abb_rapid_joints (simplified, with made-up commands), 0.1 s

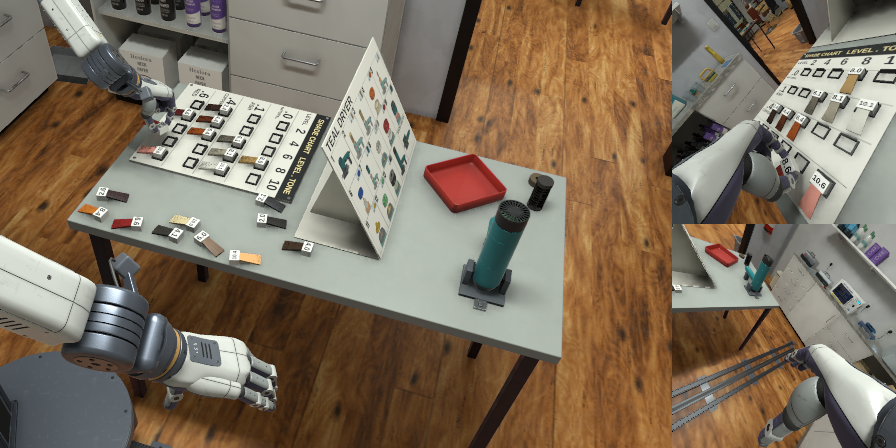R joints -4 141 -35 125 -25 1 155, 418 -450 1087, 0 0 -100, 100 0 0, 96, tips 15 -12 123, 21 106 124, 4 106 125, -13 107 122, -28 104 102. L joints 78 79 -121 127 18 -67 112, 399 383 873, 0 0 -100, -83 -56 0, 12, tips 16 -28 124, 15 -65 125, 7 -46 63, -10 -43 56, -22 -41 51. Torso joints 770. Base. Camera 388 -856 1827, 25 64 -72, 96 -27 9
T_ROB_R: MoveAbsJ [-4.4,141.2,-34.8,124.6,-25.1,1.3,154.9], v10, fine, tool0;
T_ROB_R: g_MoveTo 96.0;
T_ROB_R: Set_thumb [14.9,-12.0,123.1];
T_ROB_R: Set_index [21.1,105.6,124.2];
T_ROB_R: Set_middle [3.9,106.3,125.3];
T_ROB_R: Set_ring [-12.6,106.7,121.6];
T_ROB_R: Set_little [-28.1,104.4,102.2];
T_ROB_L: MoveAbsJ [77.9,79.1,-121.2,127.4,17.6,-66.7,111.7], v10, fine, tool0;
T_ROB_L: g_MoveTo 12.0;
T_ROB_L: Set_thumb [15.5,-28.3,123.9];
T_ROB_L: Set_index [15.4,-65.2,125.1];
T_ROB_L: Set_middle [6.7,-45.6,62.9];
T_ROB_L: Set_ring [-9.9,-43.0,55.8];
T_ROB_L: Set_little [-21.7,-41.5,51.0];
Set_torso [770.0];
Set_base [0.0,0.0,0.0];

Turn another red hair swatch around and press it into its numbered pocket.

T_ROB_R: MoveAbsJ [-4.3,141.1,-34.9,124.7,-25.1,1.2,154.9], v10, fine, tool0;
T_ROB_L: MoveAbsJ [75.6,72.8,-117.9,123.5,24.9,-76.9,124.7], v300, fine, tool0;
T_ROB_L: g_MoveTo 0.0;
T_ROB_L: Set_thumb [16.5,-39.3,121.3];
T_ROB_L: Set_index [17.2,-54.3,122.4];
T_ROB_L: Set_middle [6.7,-44.8,63.4];
T_ROB_L: Set_ring [-10.1,-43.2,55.6];
T_ROB_L: Set_little [-21.3,-41.5,51.0];
